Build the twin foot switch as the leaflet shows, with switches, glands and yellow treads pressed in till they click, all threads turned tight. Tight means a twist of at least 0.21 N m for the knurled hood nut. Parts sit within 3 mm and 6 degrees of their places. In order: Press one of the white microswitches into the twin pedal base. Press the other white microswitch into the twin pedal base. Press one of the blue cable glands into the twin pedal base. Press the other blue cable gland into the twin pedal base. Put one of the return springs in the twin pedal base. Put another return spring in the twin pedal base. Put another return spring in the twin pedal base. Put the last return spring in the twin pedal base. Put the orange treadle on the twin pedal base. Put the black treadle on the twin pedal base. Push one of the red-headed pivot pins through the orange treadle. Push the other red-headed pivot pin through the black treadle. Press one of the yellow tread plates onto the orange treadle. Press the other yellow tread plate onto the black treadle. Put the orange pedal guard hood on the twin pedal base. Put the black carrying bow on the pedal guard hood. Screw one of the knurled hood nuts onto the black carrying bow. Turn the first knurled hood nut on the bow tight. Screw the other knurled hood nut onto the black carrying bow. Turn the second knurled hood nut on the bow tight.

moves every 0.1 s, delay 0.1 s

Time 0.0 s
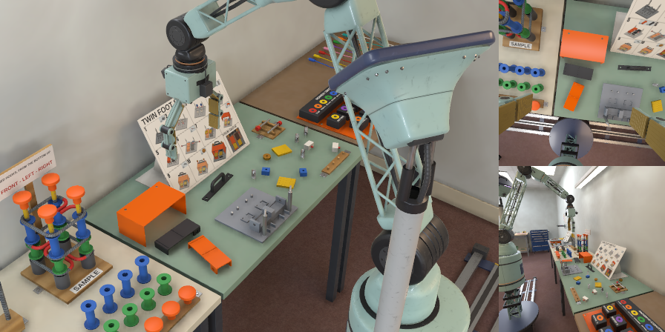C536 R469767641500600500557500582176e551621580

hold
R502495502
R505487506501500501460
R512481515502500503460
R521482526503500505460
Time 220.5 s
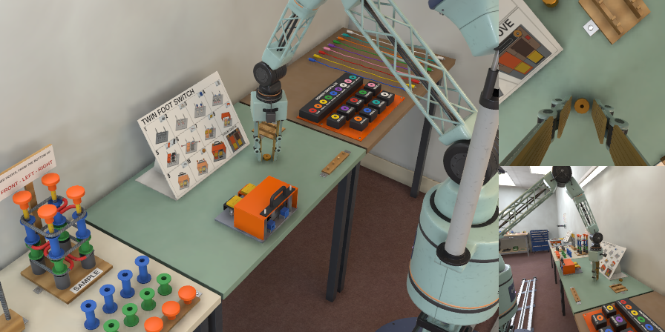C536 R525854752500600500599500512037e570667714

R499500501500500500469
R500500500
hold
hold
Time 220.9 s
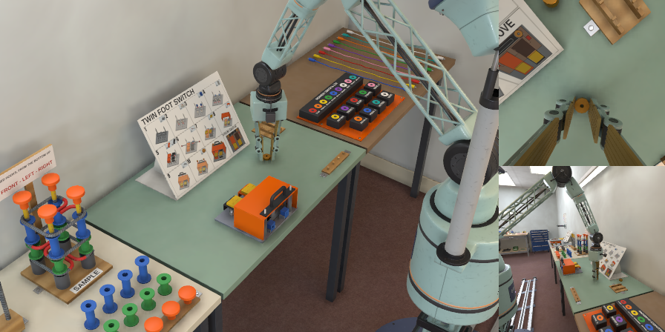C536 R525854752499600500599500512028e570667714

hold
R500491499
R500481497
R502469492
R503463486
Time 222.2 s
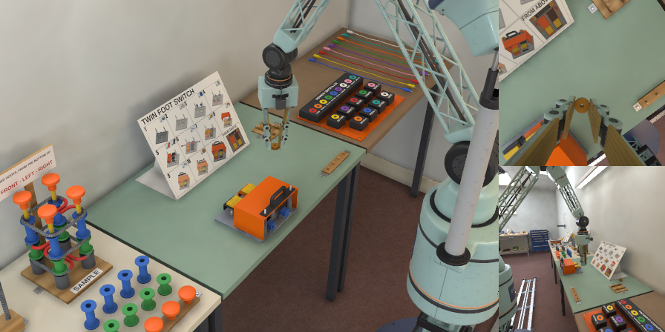C536 R532822721499600502599501516028e587638683

R511490450498498499500
R512492450498498499500
R512496450497498499500
R511499450497498499500
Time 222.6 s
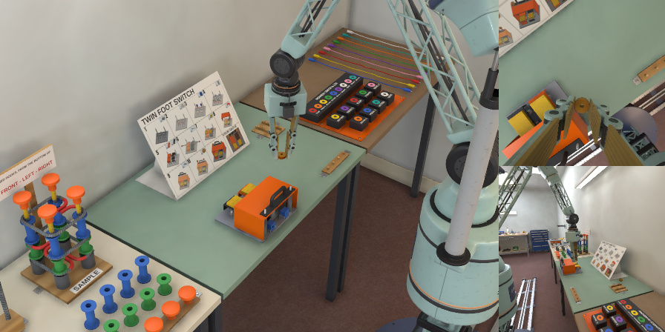C536 R537818700499600502598501519028e591631670

R510503455498498499500
R509506461
R506509470498499500500
R505511477
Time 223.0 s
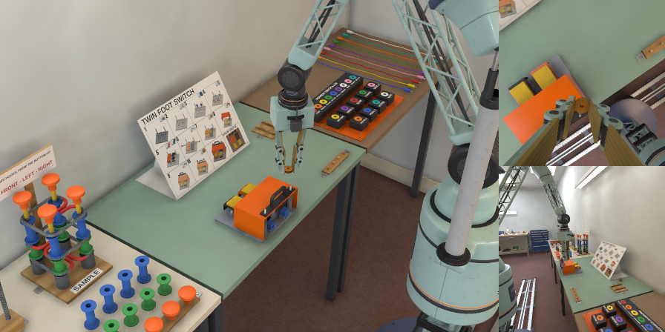C536 R541820682499600502598500521028e590630661

R504511486
R501510494
R500506499
R500502500499499500500
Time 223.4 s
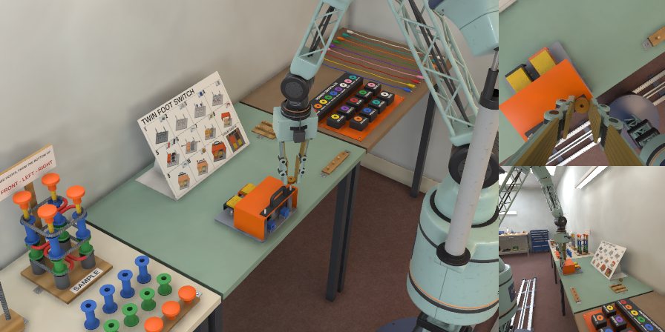C536 R542823677499600501598501521028e588631660

hold
R500500500500500500500
hold
hold
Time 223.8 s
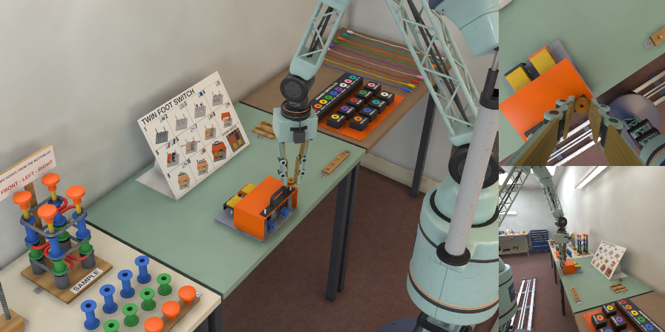C536 R542824677499600500598501522028e587631661

R500501500
R500503499
R500505499
R500506500
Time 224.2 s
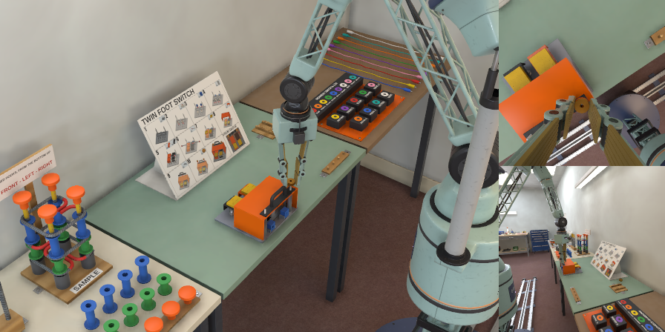C536 R542825677499600500598501522028e586632661

R500506500
R500506500
R500505500
R500505500
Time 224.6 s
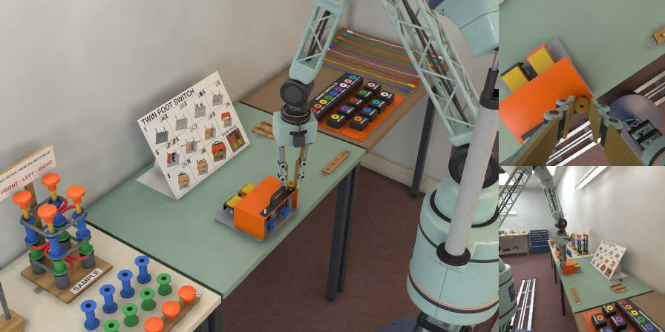C536 R542828677499600500598501522028e584634662

R500503500
R500502500
hold
hold
R500503500500517500500
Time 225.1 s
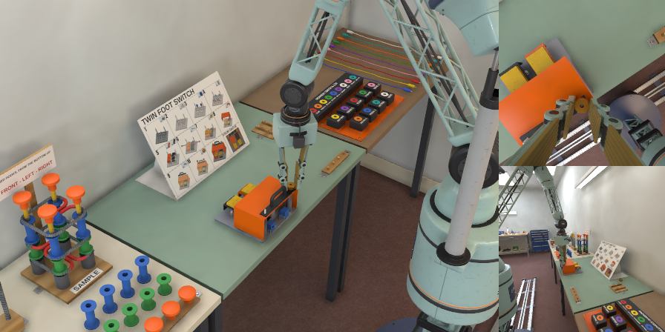C536 R542828677499600500598501522028e583634662

R500503500500534500500
R500503500500542500500
R500503500499542500500
R500503500499542501510
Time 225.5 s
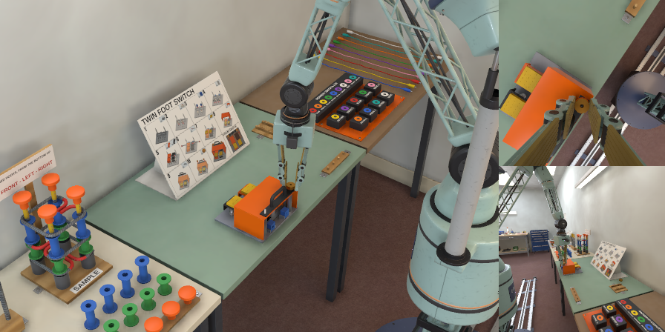C536 R542828677499600501597501475028e583634662

R500503501500531500504
R501502501500515499500
R505502506
R511500513
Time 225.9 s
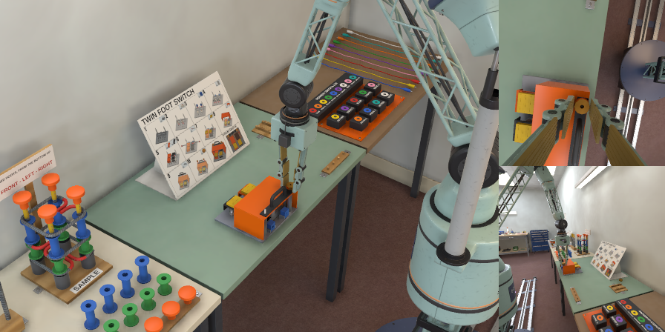C536 R542829677500600500581500442032e583634662

R508500512
R498500504
R489500492
R484500482
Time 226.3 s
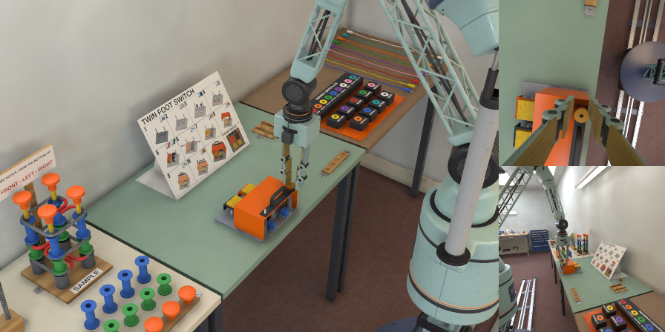C536 R543829680500600500582500442033e584634665

R485500479
R490500483
R501500495
R511500508
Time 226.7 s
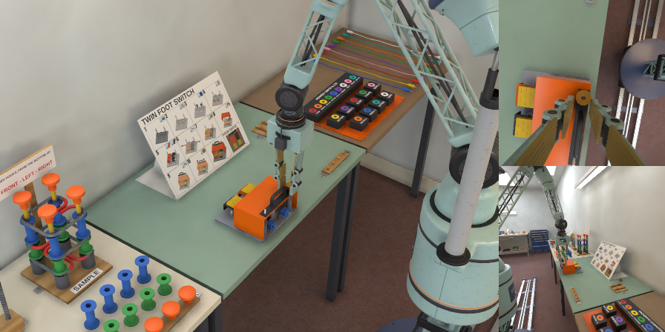C536 R539829673500600501582500442032e581635660

R516500518
R516500522
R509500515
R498499505
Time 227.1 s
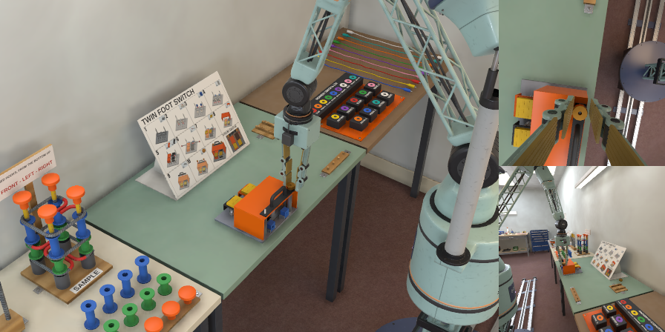C536 R545829681499600499582500442032e584634666

R488500492
R484500481
R485500479
R491500483
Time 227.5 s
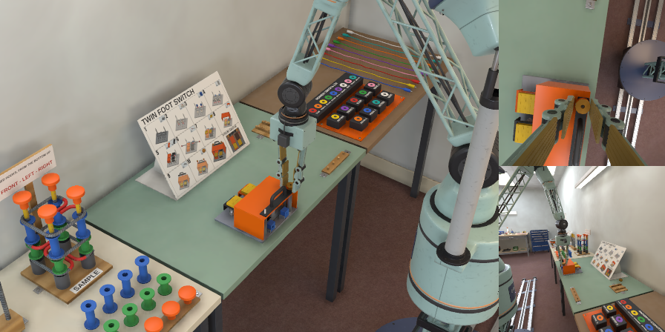C536 R540829675501600500582500442032e581635661

R502500495
R511500508
R515500518
R516500522
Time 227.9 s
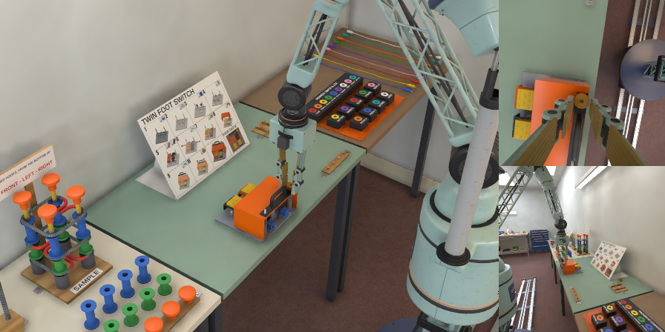C536 R542829677500600500582501442033e583634662

R509500516
R498500506
R488500492
R484500481
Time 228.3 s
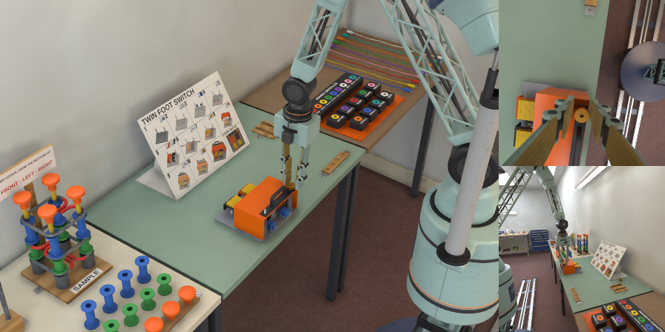C536 R543829680500600499582500442033e583634665

R485500479
R491500483
R501500495
R511500508
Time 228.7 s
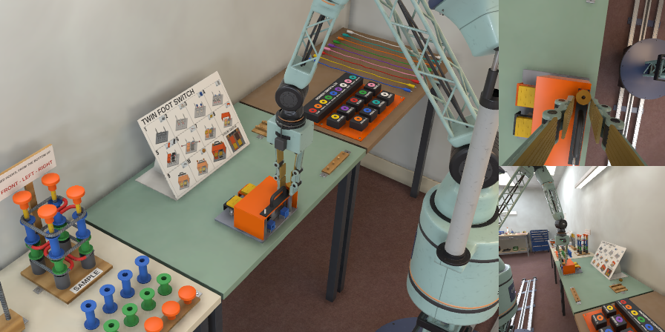C536 R539829673501600501582500442032e581635659

R516500518
R516500522
R509500516
R498500505
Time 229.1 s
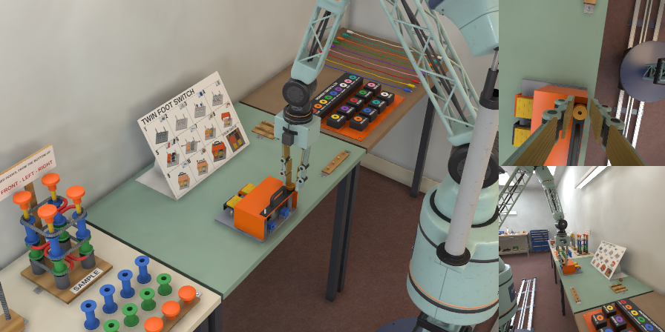C536 R545829680499600500582500442032e584634664

R488500492
R484500481
R485500479
R491500483
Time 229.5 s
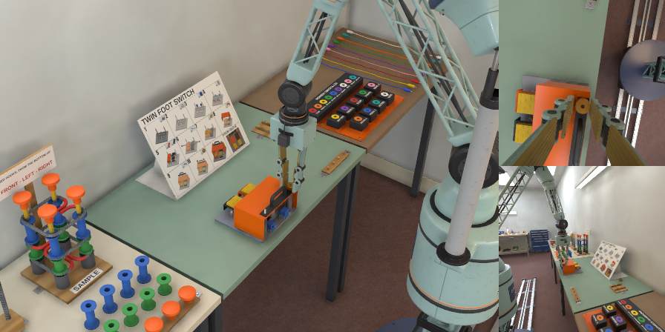C536 R540829676500600500582500442032e582635663

R502500495
R511500508
R515500518
R516500522
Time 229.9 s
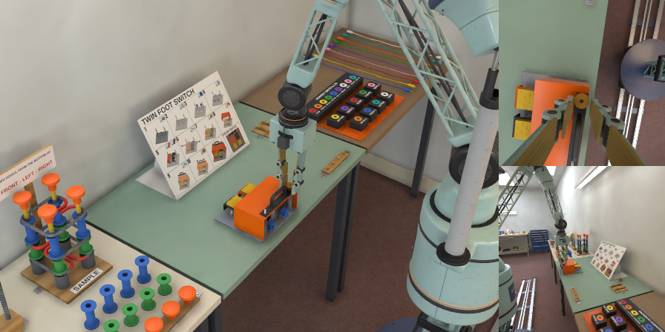C536 R542829677500600500582501442033e583634662

R509500516
R498500505
R489500492
R484500481
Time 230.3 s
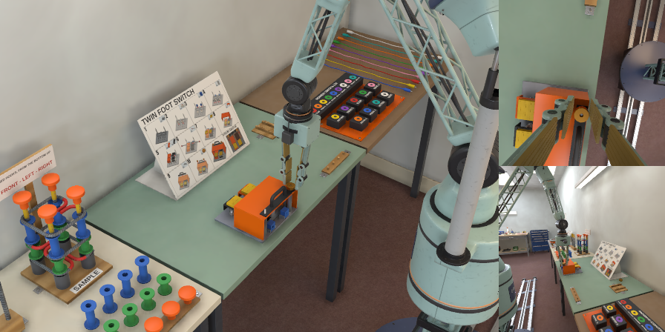C536 R543829680500600499582500442033e583634665

R485500479
R491500484
R502500495
R512500508
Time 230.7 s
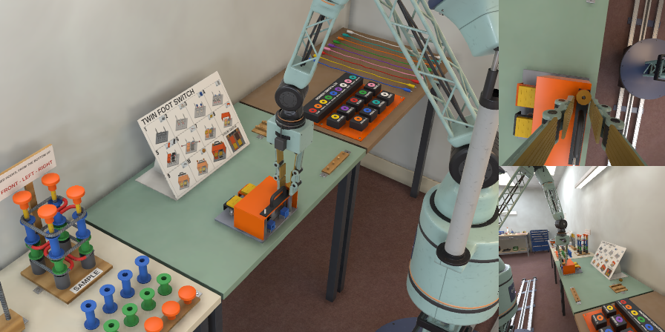C536 R540829673500600501582500442032e581635660

R515500518
R516500522
R508500515
R498500505
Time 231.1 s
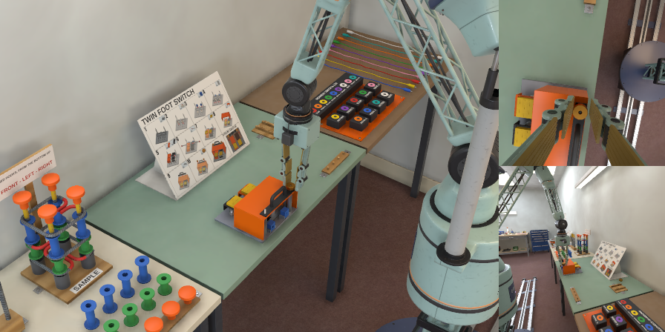C536 R544829680499600500582500442032e584634664

R489500492
R485500482
R486500479
R490500483
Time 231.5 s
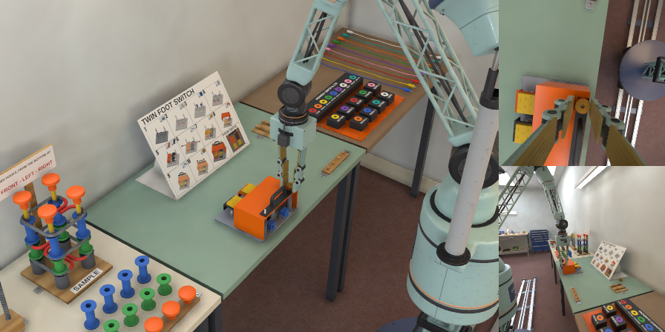C536 R540829675501600500582500442032e581635661

R502500494
R512500508
R515500518
R516500522
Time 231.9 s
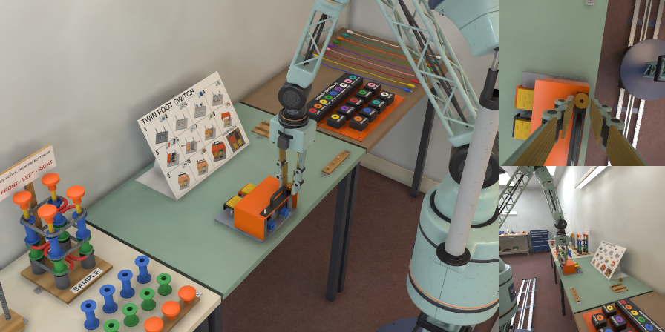C536 R541829676500600501582501442033e582634661

R508500516
R499500505
R489500492
R484500482
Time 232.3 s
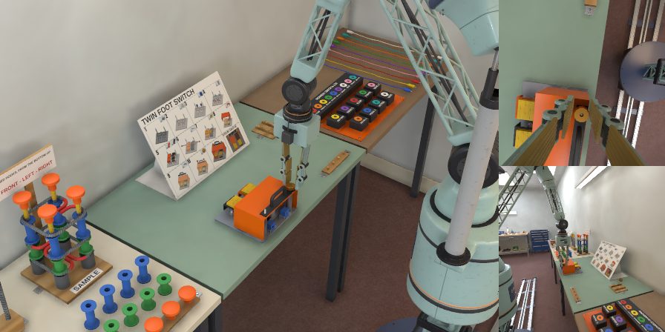C536 R543829680500600499582500442033e584634666

R486500479
R491500484
R501500496
R508500510
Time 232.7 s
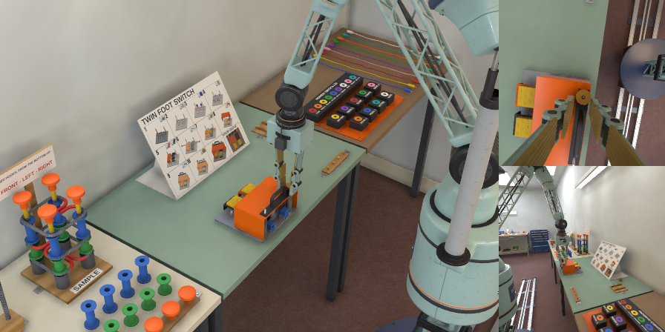C536 R539829673500600501582500442032e581635660

R509500514
R505500508
hold
hold
